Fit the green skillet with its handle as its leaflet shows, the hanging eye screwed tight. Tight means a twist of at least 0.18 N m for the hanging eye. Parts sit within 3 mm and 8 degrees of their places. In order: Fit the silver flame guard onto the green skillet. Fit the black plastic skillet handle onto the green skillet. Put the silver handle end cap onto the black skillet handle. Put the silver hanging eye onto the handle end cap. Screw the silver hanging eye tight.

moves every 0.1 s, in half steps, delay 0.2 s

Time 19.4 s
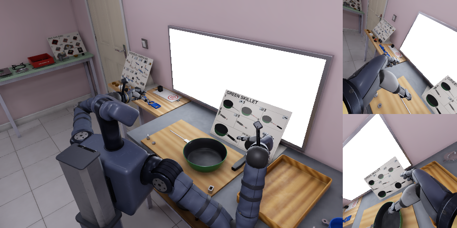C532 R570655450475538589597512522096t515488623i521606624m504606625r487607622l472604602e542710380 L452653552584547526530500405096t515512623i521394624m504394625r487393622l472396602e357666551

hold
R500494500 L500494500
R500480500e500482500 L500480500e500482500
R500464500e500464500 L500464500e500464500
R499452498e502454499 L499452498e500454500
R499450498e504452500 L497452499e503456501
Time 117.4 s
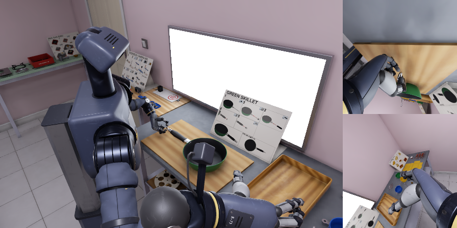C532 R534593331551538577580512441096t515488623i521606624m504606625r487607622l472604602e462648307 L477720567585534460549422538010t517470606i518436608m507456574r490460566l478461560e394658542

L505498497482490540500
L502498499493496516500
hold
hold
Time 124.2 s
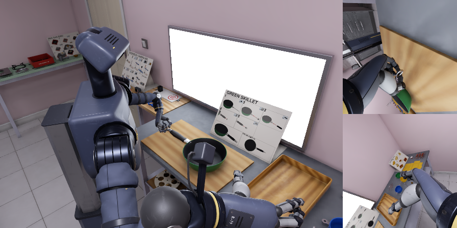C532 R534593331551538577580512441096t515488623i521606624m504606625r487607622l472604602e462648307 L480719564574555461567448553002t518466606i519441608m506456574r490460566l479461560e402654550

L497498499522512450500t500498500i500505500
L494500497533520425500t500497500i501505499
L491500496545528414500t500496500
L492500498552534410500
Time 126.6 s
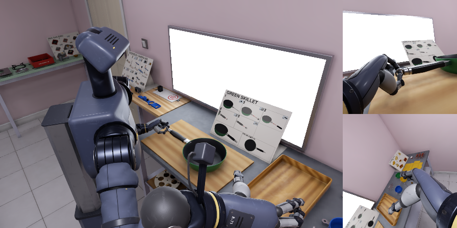C532 R534593331551538577580512441096t515488623i521606624m504606625r487607622l472604602e462648307 L478722565584551481446572456000t518460605i520450608m506455563r490458556l478458551e411687496

hold
L501500502488506507500t500498499i500502498m500500502r500500502l500501501
L502498503474512515500t500504500i499495499m500501506r500503503l501502505
L502496503453516522500t499509501i498488500m500503508r500502508l500501505
L505496504435518531500t499510502i498487500m500501508r500501505l501502507
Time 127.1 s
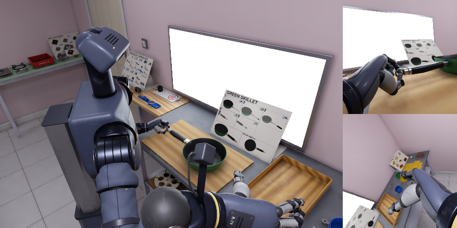C532 R534593331551538577580512441096t515488623i521606624m504606625r487607622l472604602e462648307 L478722565581553475442567454000t518460605i520449608m506455564r490457557l478459551e410687497

L500498507419516540500i498491501m500500506r500500503
L493502511408512544500t500503500r500500502
L487502514401504548500r500500502l500500502e477460585
L487500514398496552500r500500502e482460577
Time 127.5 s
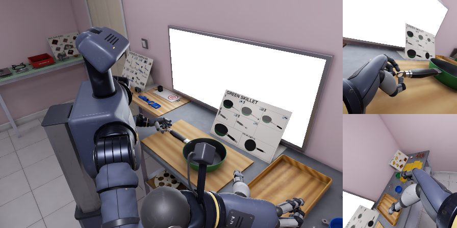C532 R534593331551538577580512441096t515488623i521606624m504606625r487607622l472604602e462648307 L478722565563548439424522438009t517470607i518436608m506457573r490459563l479461558e404683508

L488500511400486555500r500500502
L491500508402478559500
L495498503407468558500
L499498498410460561500
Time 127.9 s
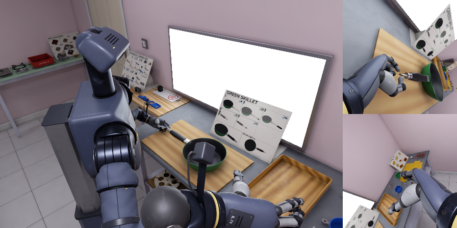C532 R534593331551538577580512441096t515488623i521606624m504606625r487607622l472604602e462648307 L475720566557510418439439450009t517470606i518436608m506457574r490459565l478461560e399673526

L498498497417454564500
L498496497424450572500
L499496498432452578500
L501498497437456583500
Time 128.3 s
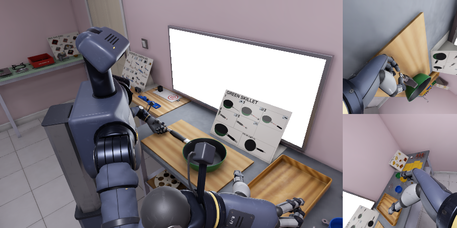C532 R534593331551538577580512441096t515488623i521606624m504606625r487607622l472604602e462648307 L475719567580498440489401490009t517470606i518437608m506457574r490459566l478461560e392668529

L505496497442460587500
L510494494445464594500
L512496493456472588500
L511496496466480573500
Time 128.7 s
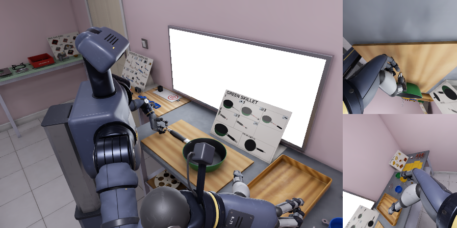C532 R534593331551538577580512441096t515488623i521606624m504606625r487607622l472604602e462648307 L476720566586532460547420537009t517470606i518436608m506457574r490459566l478461560e392657542

L506498499479488547500e547474542
L502498499
L499500498498500504500
hold
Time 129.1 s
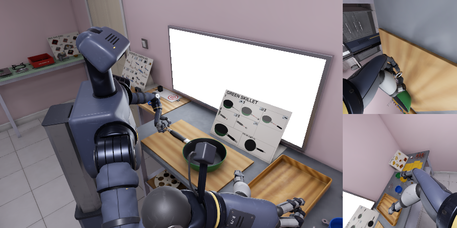C532 R534593331551538577580512441096t515488623i521606624m504606625r487607622l472604602e462648307 L478720566574555461567448554009t517470606i518436608m506457574r490459566l478461560e401651551

hold
hold
hold
L505498493t500499500i500502500
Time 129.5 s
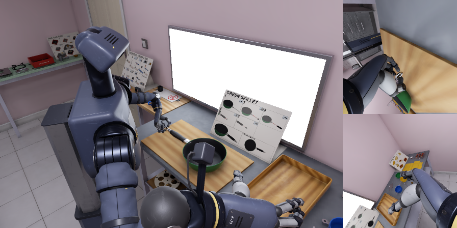C532 R534593331551538577580512441096t515488623i521606624m504606625r487607622l472604602e462648307 L477720566574555461567449554009t517470606i518436608m506457574r490459566l478461560e402652551

L509498488t500495500i501505500
L509496492
L510496497502500499500i501505500
L507496500506502490500i500505500
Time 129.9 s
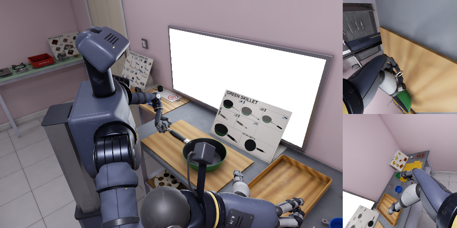C532 R534593331551538577580512441096t515488623i521606624m504606625r487607622l472604602e462648307 L479720564574555461567449554005t517468606i518439608m506457574r490459566l478461560e401652551

L501496502511504475500t500499500i500505500
L496498500521512449500t500498500i500505500
L494500497535520424500t500498500i501505499
L491500496545528414500t500497500
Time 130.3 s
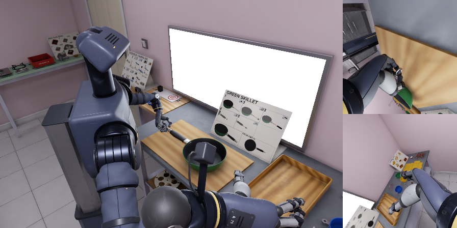C532 R534593331551538577580512441096t515488623i521606624m504606625r487607622l472604602e462648307 L480719564582543462557432545000t517464606i519445608m506457574r490459566l478461560e396654547

L491500496553534412500t500497500i500503500
L495504499557538414500t500496500i499500500
L496506500561542418500t500498498i500504498l501500499
L497506499570546425500t501494496i502507495m500500497r500500497l501500497
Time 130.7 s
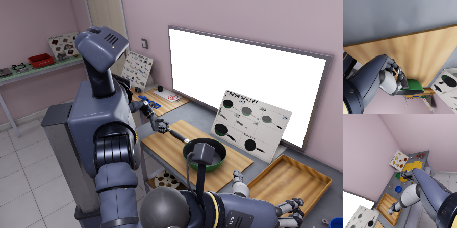C532 R534593331551538577580512441096t515488623i521606624m504606625r487607622l472604602e462648307 L478717563586503449507400505000t518462607i519447609m506457574r490459566l478461560e389665530

L496506498578548432500t501492494i502510493
L496504500586546437500t501492495m500500497r500500497
L498504501592540440500m500500497r500500497l501499497
L498504501598530441500t500495498i500506497m500500497
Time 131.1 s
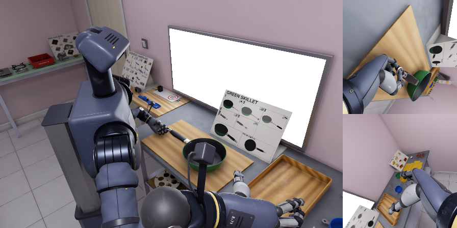C532 R534593331551538577580512441096t515488623i521606624m504606625r487607622l472604602e462648307 L477719562566498425458416465000t518460605i521449607m506457571r490459563l479461557e394671525

L497504499599522443500t500497499i500504498m500500497r500500497
L500502500603512446500t500496498i500505497m500500497r500499497l500500498
L501502502605504449500t501494497i501507496m500500497l500500498
L503502501606494451500t501493496i501508495m500500497r500499497l500500498
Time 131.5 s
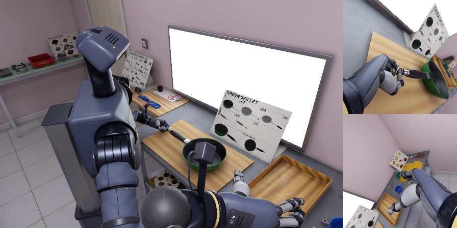C532 R534593331551538577580512441096t515488623i521606624m504606625r487607622l472604602e462648307 L476721562555530422424480438000t517460605i520449607m506457568r490459560l479460555e399677518

L503500501604484452500t502492496i502509494m500500497l500499498
L501500502587478459500t501491495i501510493m500499498
L500500500567478468500t501490495r500499499
L500500500540486482500t501492496i501508495m500499499l500499499
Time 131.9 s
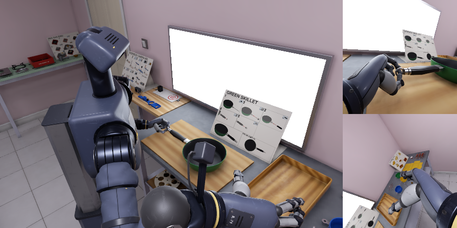C532 R534593331551538577580512441096t515488623i521606624m504606625r487607622l472604602e462648307 L478722564575554462435553446000t518460605i520450607m506457564r490458557l479460552e405684503

Lt501496498i501504497m500499499r499499499
hold
hold
hold
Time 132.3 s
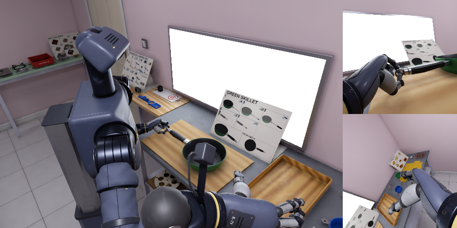C532 R534593331551538577580512441096t515488623i521606624m504606625r487607622l472604602e462648307 L478722565584552481446572456000t518460605i520450607m506455563r490457556l478458551e411687495

L500500500485506506500
L501498502468514516500t500498499i499502498m500501502r500500501l500500501
L502496503448518525500t500504501i499495500m500501507r500501504l500500503
L503496505431520533500t500509501i498488500m500501507r501502508l500501505
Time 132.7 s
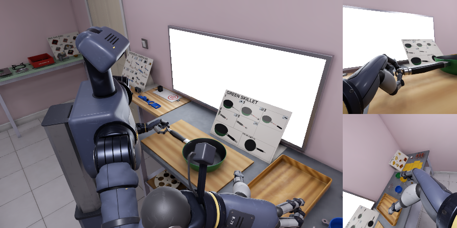C532 R534593331551538577580512441096t515488623i521606624m504606625r487607622l472604602e462648307 L478722565581553475442566452000t518460605i521450607m506455563r489457556l478458551e410686496

L498500508416516539500t500510502i498488500r500501505l501502507
L493502511406510545500m500500506l501502505
L489502513401502548500t500503500r500500502
L487500514399494553500m500500502
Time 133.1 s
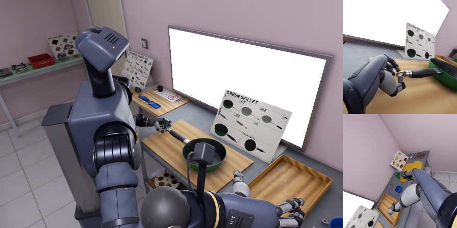C532 R534593331551538577580512441096t515488623i521606624m504606625r487607622l472604602e462648307 L477722564560543432423509437008t517469607i518437607m506456571r490459563l478460558e402680514

L488500511401484557500m500500501r500500502l500500501e482464561
L492500507404476558500r500500502
L494498501407466558500
L496496498410458561500r500501501
